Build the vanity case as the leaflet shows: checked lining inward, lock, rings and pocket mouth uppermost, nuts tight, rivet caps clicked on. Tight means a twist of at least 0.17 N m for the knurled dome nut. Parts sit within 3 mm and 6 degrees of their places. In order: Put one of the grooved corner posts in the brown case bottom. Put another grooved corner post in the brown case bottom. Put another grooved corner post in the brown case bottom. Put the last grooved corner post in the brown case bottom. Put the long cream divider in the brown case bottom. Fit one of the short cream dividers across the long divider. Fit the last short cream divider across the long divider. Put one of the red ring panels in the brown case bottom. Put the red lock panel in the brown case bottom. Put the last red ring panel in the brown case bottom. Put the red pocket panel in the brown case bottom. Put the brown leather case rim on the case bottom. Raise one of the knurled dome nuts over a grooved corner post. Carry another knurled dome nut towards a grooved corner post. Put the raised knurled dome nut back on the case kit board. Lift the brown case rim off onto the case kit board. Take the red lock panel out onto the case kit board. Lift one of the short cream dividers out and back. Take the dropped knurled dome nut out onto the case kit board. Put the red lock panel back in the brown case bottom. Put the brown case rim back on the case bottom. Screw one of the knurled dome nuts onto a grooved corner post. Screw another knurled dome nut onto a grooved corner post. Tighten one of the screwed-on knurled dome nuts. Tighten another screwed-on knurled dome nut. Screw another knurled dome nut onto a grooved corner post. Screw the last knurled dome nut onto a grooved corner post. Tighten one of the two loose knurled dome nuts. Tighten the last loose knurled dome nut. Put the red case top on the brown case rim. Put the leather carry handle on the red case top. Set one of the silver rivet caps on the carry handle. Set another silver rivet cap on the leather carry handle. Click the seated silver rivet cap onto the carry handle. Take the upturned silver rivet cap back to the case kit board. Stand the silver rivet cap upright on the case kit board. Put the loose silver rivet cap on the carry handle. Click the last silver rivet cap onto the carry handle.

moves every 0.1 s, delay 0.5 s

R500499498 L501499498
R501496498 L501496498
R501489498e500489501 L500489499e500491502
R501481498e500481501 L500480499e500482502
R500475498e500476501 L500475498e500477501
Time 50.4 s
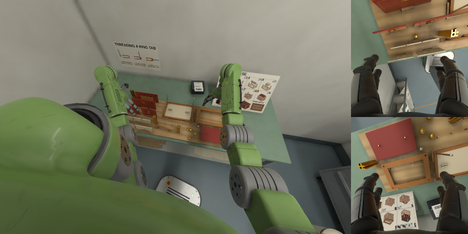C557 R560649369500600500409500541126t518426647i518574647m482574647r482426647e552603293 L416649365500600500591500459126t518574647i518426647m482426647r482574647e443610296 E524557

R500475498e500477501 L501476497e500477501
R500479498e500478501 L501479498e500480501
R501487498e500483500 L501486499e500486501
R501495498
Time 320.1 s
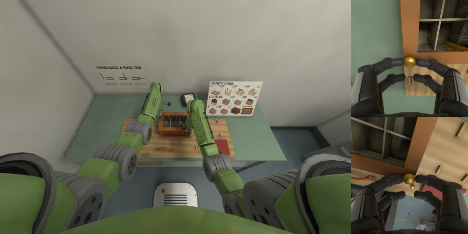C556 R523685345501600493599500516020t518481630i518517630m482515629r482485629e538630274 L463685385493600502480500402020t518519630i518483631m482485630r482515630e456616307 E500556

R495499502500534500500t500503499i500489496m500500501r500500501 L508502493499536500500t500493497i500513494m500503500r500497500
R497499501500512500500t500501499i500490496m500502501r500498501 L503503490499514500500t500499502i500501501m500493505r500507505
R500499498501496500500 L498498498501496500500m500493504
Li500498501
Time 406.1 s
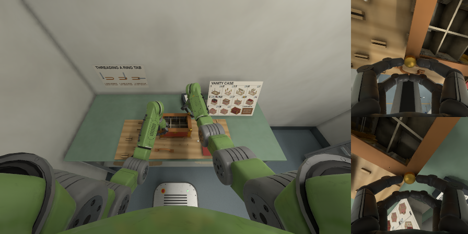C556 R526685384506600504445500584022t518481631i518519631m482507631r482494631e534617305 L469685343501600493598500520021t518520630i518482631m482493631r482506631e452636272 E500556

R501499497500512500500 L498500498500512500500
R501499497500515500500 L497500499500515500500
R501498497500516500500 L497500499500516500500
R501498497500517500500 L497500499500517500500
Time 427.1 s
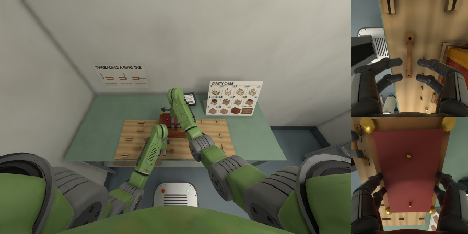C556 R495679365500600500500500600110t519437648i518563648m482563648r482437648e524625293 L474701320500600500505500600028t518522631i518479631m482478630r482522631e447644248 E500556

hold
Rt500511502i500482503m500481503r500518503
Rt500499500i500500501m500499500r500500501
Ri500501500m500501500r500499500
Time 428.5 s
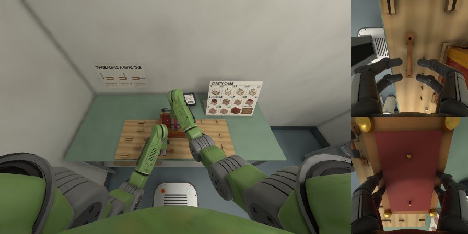C556 R495682365500600500500500600125t519430648i518570648m482570648r482430648e524625293 L474701320500600500505500600028t518522631i518479631m482478630r482522631e447644248 E500556

R504486497i500498500m500499500
R512483492500499499500
R525486485500497498500
R536490480500496498500t500505500i500496500m500495500r500504500
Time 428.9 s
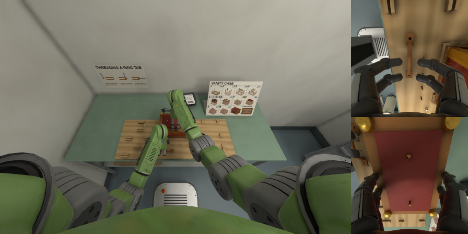C556 R495682365500600500500500600126t519427647i518575647m482573647r482427647e524625293 L474701320500600500505500600028t518522631i518479631m482478630r482522631e447644248 E500556

R541494478500496498500t500511500i500490500m500490500r500510500
R542498477499496497500t500511500i500489500m500489500r500511500
R542502477499496497500t500509499i500489499m500489499r500510499
R541506478499495497500t500507499i500489499m500489499r500510499
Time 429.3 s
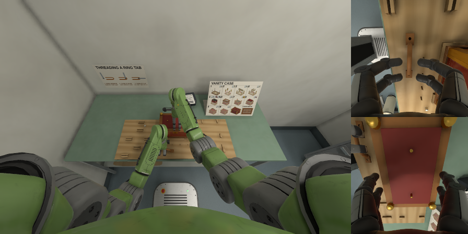C556 R501676362501600501498499600126t519427647i518573647m482572647r482428647e527627290 L474701320500600500505500600028t518522631i518479631m482478630r482522631e447644248 E500556

R538508479499496497500t500505500i500489500m500489500r500510500
R534509481500497497500t500505500i500488500m500488500r500511500
R528508484500497497500t500506500i500487496m500487496r500512498
R521509488t500508500i500488493m500488493r500511495
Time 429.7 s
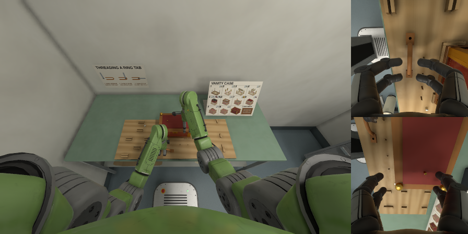C556 R518675353503600501492499600106t519439647i518561647m482560647r482439647e535632280 L474701320500600500505500600028t518522631i518479631m482478630r482522631e447644248 E500556

R515512492500498499500t500509500i500487487m500488487r500512489
R511521493500498499500t500509498i500488487m500488487r500513485
R511532493t500509495i500489491m500489491r500512489
R512539493500499499500t500509491i500490496m500490496r500511494
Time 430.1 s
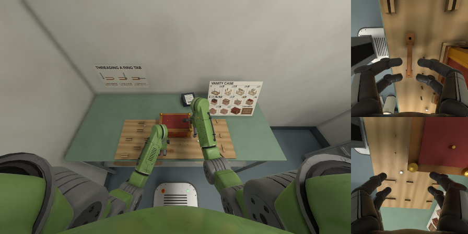C556 R532678345506600502486499599085t519446646i518547646m482546646r482452647e540636271 L474701320500600500505500600028t518522631i518479631m482478630r482522631e447644248 E500556

R512542493500499499500t500510488i500491499m500491499r500510498
R510539493501499499500t500511489i500494500m500494500r500506500
R508534494t500509493i500495500m500495500r500505500
R506526495t500508497r500503500
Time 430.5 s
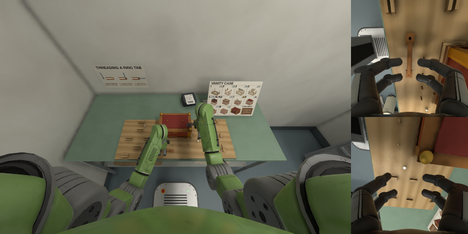C556 R538687342507600501484500599057t519457644i518530632m482530632r482469632e542639266 L474701321500600500505500600028t518522631i518479631m482478630r482522631e447644248 E500556

R503517497t500508499
R501508499
R500503499t500505500r500501500
Rt500500499i500497499m500497499r500503499
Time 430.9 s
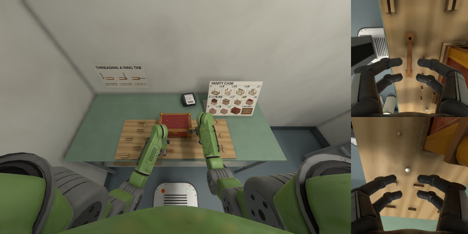C556 R543704340509600501482500598036t519470632i518522631m482522631r482477631e543642262 L474701320500600500505500600028t518522631i518479631m482478630r482522631e447644248 E500556

Rt500502498i500493497m500493497r500507497
Rt500500499i500499499m500499499r500501499
Rt500502501i500502501m500502501r500498501
hold
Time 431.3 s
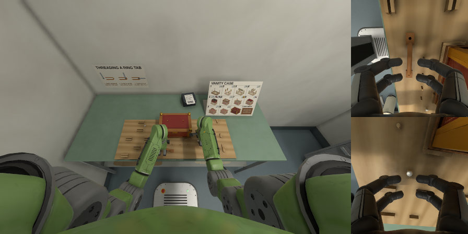C556 R544709339509600502482500598026t519478631i518520631m482520631r482479631e543642261 L474701320500600500505500600028t518522631i518479631m482478630r482522631e447644248 E500556

Rt500501501
R499500500i500501500m500501500r500499500
hold
hold
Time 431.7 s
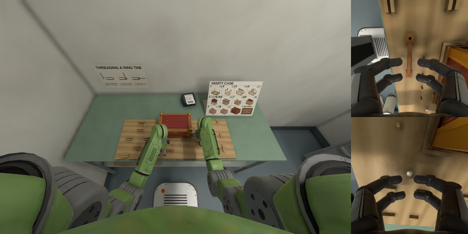C556 R544709339509600502482500598022t519479630i518518630m482517630r482482630e543642261 L474701320500600500505500600028t518522631i518479631m482478630r482522631e447644248 E500556

hold
L501509499
L502517499500499500500
R500499499 L502518499
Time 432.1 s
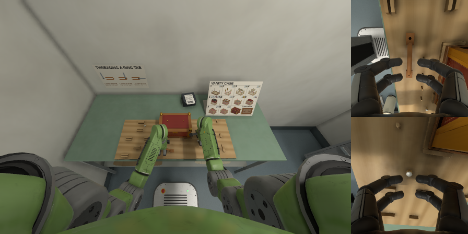C556 R543709340509600502482500598024t519480631i518520631m482520631r482480631e543642262 L474701320500600500505500600028t518522631i518479631m482478630r482522631e447644248 E500556

L501513499
L500507499
hold
hold
Lt500496500i500503500m500503500r500497500
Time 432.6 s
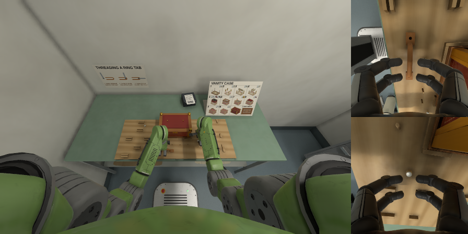C556 R543709340509600502482500598024t519480631i518520631m482520631r482480630e543642262 L474705320500600500505500600028t518522631i518479631m482478630r482522631e447645248 E500556

Lt500494500i500505500m500505500r500495500
Lr500495500
Li500505500m500505500r500495500
Lt500498500i500505500m500505500r500495500
Lt500498500i500505500m500505500r500495500
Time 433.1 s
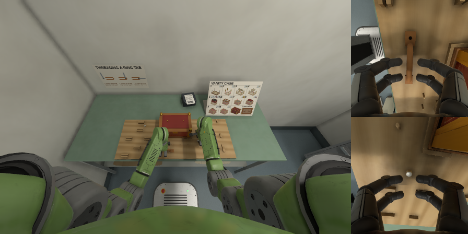C556 R543709340509600502482500598024t519480631i518520631m482520631r482480630e543642261 L474709320500600500505500600027t518522631i518479631m482478630r482522631e447645248 E500556

Lt500497500i500505500m500505500r500495500
Lt500496500i500505500m500505500r500495500
Lt500496500i500505500m500502500r500499500
Lt500499499i500504498m500504498r500496498
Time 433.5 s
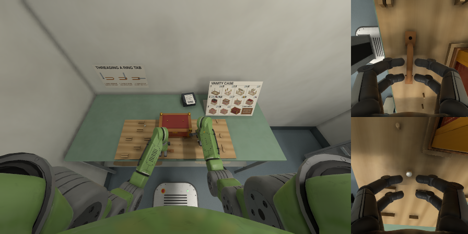C556 R543709340509600502482500598024t519480631i518520631m482520631r482480630e543642261 L474709320500600500505500600016t518516631i518484631m482484630r482516631e447645248 E500556

Lt500494496i500511493m500511493r500488493
Lt500490492i500518487m500518488r500481487
Lt500488491i500519486m500519487r500480486
Li500518488
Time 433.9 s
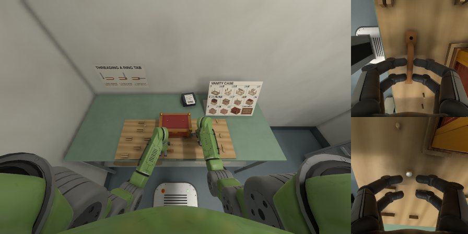C556 R543709340509600502482500598024t519480631i518520631m482520631r482480630e543642262 L474709320500600500505500600008t518513631i518489631m482488631r482512632e447645248 E500556

Lt500489494r500481488
hold
hold
L502484504
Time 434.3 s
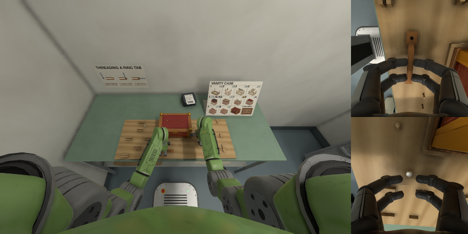C556 R543709340509600502482500598024t519480631i518520631m482520631r482480630e543642261 L474709320500600500505500600006t518512629i518490630m482489630r482511630e447645248 E500556

L505467511
L510454522
L514448530499499500500
L516446534
L515449533499499500500
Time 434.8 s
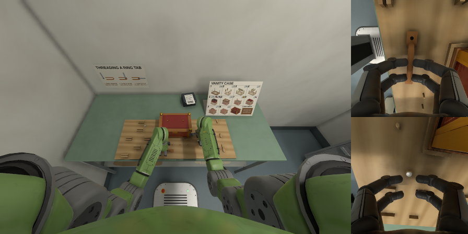C556 R543709340509600502482500598024t519480631i518520631m482520631r482480630e543642261 L475707321500600500505500600006t518512629i518490630m482489630r482511630e447645249 E500556

L513459527500499500500
L511471523
L514482529500499500500
L517490539500498500500
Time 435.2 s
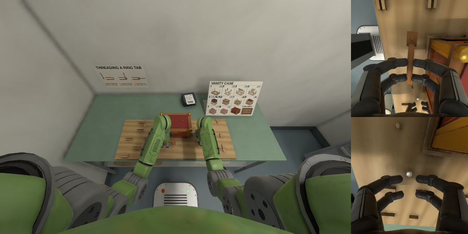C556 R543709340509600502482500598024t519480631i518520631m482520631r482480630e543642262 L480686332500600500504500600006t518512629i518490630m482489630r482511630e452641263 E500556

L521494547
L522496548501498500500
L517500536
L509505520
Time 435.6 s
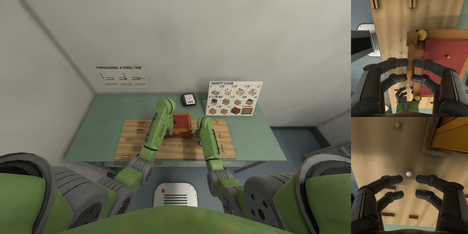C556 R543709339509600502482500598024t519480631i518520631m482520631r482480630e543642261 L486673345500600499502501600006t518512629i518490630m482489630r482511630e458634277 E500556

R499499498500499500500 L503505507
R499498497
hold
hold
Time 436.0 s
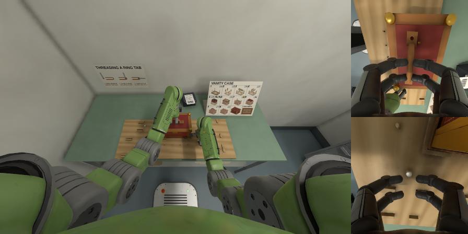C556 R543709339509600502482500598024t519480631i518520631m482520631r482480630e543642261 L494672363499600498500502600006t518512629i518490630m482489630r482511630e465625293 E500556

hold
L500501498500498499500
L500501497499496499500t501490494m500520486
hold
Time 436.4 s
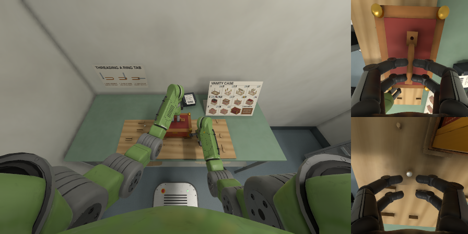C556 R543709339509600502482500598024t519480631i518520631m482520631r482480630e543642261 L495673365500600500500500600006t518512629i518490630m482489630r482511630e466624295 E500556

hold
L499501498
L499503499
L500504499
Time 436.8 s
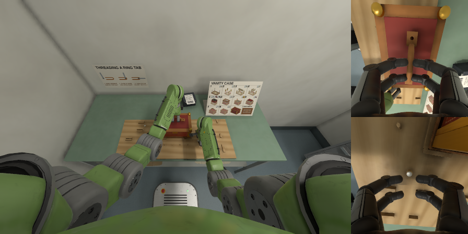C556 R543709339509600502482500598024t519480631i518520631m482520631r482480630e543642261 L495674365501600500498500600006t518512629i518490630m482489630r482511630e466624294 E500556

L500504499
L500504499
L499504499
L499504499
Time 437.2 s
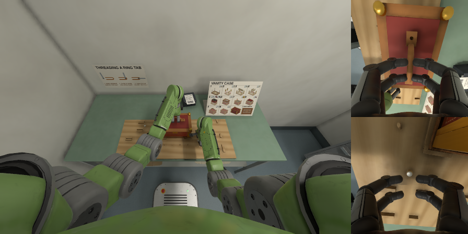C556 R543709339509600502482500598024t519480631i518520631m482520631r482480630e543642261 L495675365501600499496501600006t519512629i518490629m482489630r482511630e466625295 E500556

L499504499
hold
hold
Lt500492496i500513492m500515490r500485491
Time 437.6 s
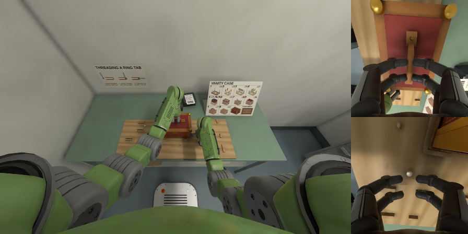C556 R543709339509600502482500598024t519480631i518520631m482520631r482480630e543642261 L495677365501600499496501600006t519512629i518490630m482489630r482511630e466625294 E500556

Lt500497499i500505498m500506498r500494498
Lt500501500i500500501m500500501r500500501
Lt500502500i500499500m500499500r500501500
Lt500502500i500499500m500498500r500502500
Lt500502499i500498499m500498499r500502499
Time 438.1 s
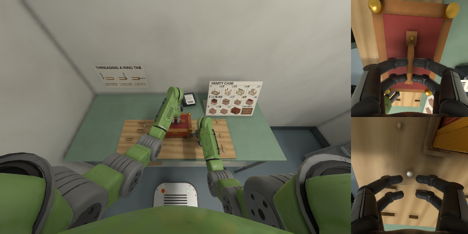C556 R543709339509600502482500598024t519480631i518520631m482520631r482480630e543642261 L495678365501600499496501600006t519512629i518490630m482489630r482511630e466625294 E500556

Lt500506500i500493500m500494500r500506500
Lt500509501i500488500m500490500r500510500
Lt499506501i500491500m500492500r500508500
Li500495500m500495500
Lr500501500
hold
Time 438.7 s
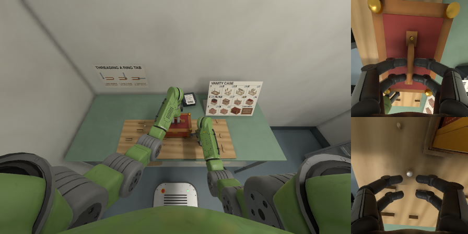C556 R543709339509600502482500598024t519480631i518520631m482520631r482480630e543642261 L495678365501600499496501600013t519516629i518487630m482486630r482515630e466625294 E500556

hold
hold
hold
L499498498
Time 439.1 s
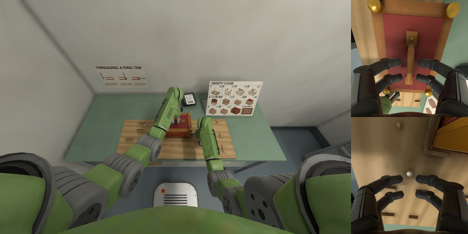C556 R543709339509600502482500598024t519480631i518520631m482520631r482480630e543642261 L495678365501600499496501600028t518522630i518478630m482478630r482522630e466625294 E500556

L499496498
L498485499500498500500
L494476500500495499500
L476479503501481495500
L458491506502467492500t500498500i500502500m500502500r500498500
L447505508504459490500t500497499i500503499m500503499r500497499
L444516508505456489500t500498500i500501500m500502500r500498500
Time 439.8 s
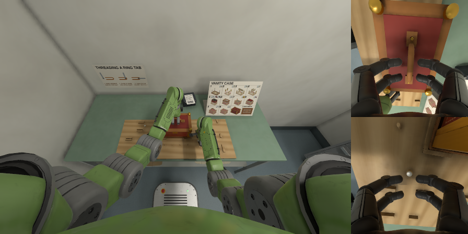C556 R543709339509600502482500598024t519480631i518520631m482520631r482480630e543642261 L495675365501600499495501600028t518522630i518478630m482478630r482522630e466625294 E500556

L444523507507455490500t500498499i500502499m500503499r500497499
L445527507509455492500t500496499i500506498m500506498r500493498
L448532507511456495500t500501500i500501500m500501500r500499500
L450535507511457496500t500501501i500499501m500498501r500502501
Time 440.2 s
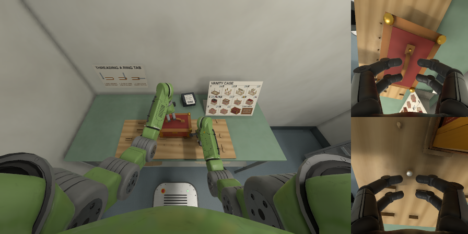C556 R543709339508600502482500598024t519480631i518520631m482520631r482480630e543642261 L480671368510599505455500589025t518521630i518479630m482479630r482521630e456629291 E500556

L453538507511459498500i500497502
L455540507511462500500
R500500500 L459540506511465501500
L464536505510469502500
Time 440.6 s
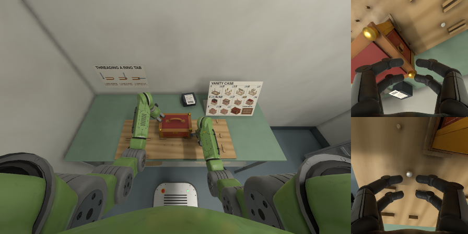C556 R544709339509600502482500598024t519480631i518520631m482520631r482480630e544642261 L457683372513596525410501543018t518518629i518483629m482483629r482516629e447637280 E500556

L474527504507477503500
L485517502504486503500
L495508500502494502500
hold
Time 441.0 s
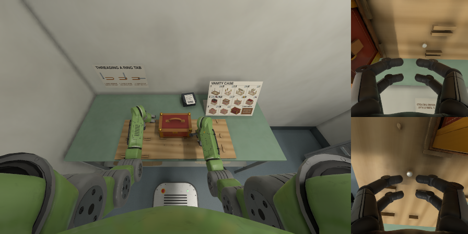C556 R544709339509600502482500598024t519480631i518520631m482520631r482480630e543642261 L437699376496591542401501488023t518520630i518480630m482480630r482520630e444641272 E500556

L501499499501500500500
hold
hold
hold
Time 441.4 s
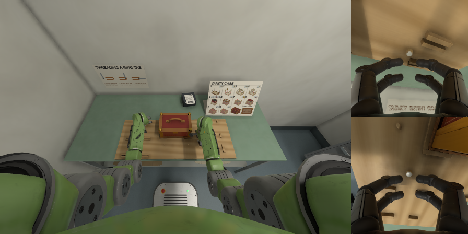C556 R544709339509600502482500598024t519480631i518520631m482520631r482480630e543642261 L429708377483588545406500465023t518520630i518480630m482480630r482520630e444641272 E500556

hold
hold
L500499500
hold
hold
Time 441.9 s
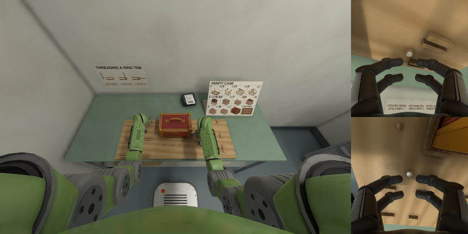C556 R544709339509600502482500598024t519480631i518520631m482520631r482480630e543642261 L429708377483587546406501465023t518520630i518480630m482480630r482520630e444641272 E500556

hold
R500507499500501500500 L501507499
R501515500 L501514499499500501500
R501515499 L501515499
R500511499 L501510499500500500500
R500505499
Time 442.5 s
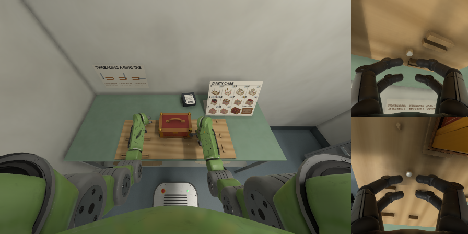C556 R544709339509600502482500598024t519480631i518520631m482520631r482480630e543642261 L429708378483587546406500465023t518520630i518480630m482480630r482520630e444641272 E500556

L500502498
Li500499501
hold
Rt500503500i500497500m500497500r500502500 Lt500496501i500502501m500502500r500497500
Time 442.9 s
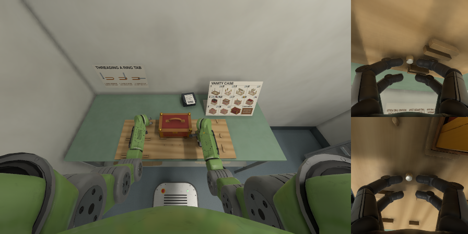C556 R544715339509600501483500598024t519480631i518520631m482520631r482480630e543643262 L429713378483587545406499465023t518520630i518481630m482480630r482520630e444641274 E500556

Rt500505500i500495500m500495500r500504500 Lt500495501i500504501m500504501r500495501
hold
Rt500504500i500495500m500495500r500504500 Lt500497500i500505500m500505500r500495500
Rt500503500i500495500m500495500r500505500 Lt500497500i500505500m500505499r500494499
Rt500503500i500495500m500495500 Li500505500m500505499r500494499
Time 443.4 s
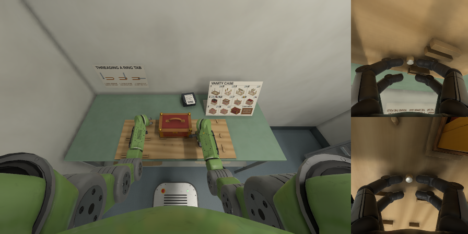C556 R544715340509600501482500598023t519481631i518519630m482519631r482480630e543643262 L430713378483587545406500465022t518519630i518481630m482480630r482519630e444641275 E500556

Rt500498500i500501500m500495500r500505500 Li500504501m500505500r500495500
Ri500501500m500495500r500505500 Lt500502500i500499500m500505500r500495500
Rm500495500r500505500 Li500499500m500504500r500495500
Rm500495500r500505500 Lm500505500r500495500
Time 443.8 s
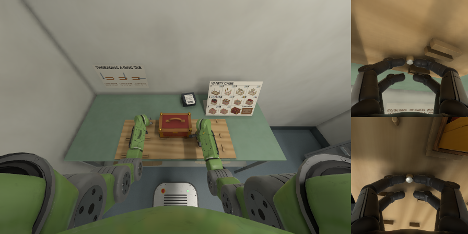C556 R544715340509600501483500598012t519486631i518514631m482514631r482483630e543643263 L430713378483587545406500465013t518515630i518485630m482485631r482513631e444641275 E500556

Rr500505500 Lm500505500
Rr500505500 Lt500499501i500501500m500501499r500499499
Rt500501500r500503500 Lt500496499i500505498m500504496r500495496
Rt500504499i500495498m500495497r500504497 Lt500494498i500508496m500508494r500491493
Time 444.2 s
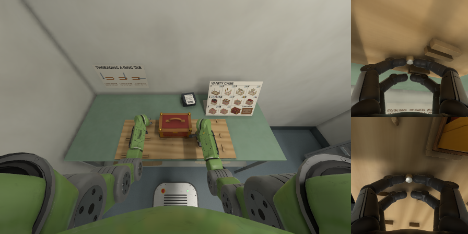C556 R544715340509600501483500598014t519484631i518514631m482508631r482488631e543643262 L430713378483587545406500465012t518515630i518486630m482491630r482507631e444641275 E500556

Rt500507498i500491496m500491495r500507495 Lt500494497i500509495m500509494r500490493
Rt500508496i500489494m500488493r500510493 Lt500493497i500509496m500509495
Ri500490495 Lr500490495
Rt500507496i500490495r500511494 Lt500494498
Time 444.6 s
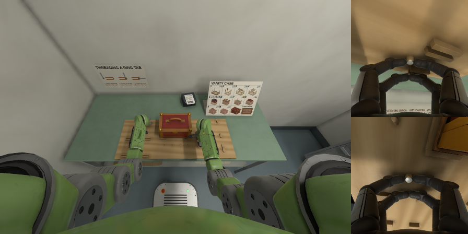C556 R544715340509600502482500598014t519484631i518514631m482506631r482492631e543643262 L429713378483587545406500465011t518514630i518487629m482493630r482506630e444641275 E500556

Rt500507497
hold
hold
R500485500 L499487495498495499500
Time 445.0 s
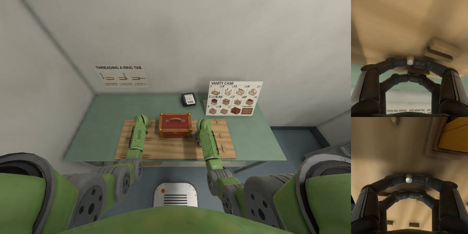C556 R544715339509600502482500598009t519487630i518512630m482504630r482493630e543643262 L429713378483588545406500465008t518513629i518488629m482493629r482505629e444641274 E500556

R499471500 L498473491496489498500
R497465502500501500500 L495462485493479496500t500493497i500510496m500511495r500490494
R494467503 L492461478489470494500
R491463507500502500500 L491460476488465491500
R487459511 L490460476489463489500
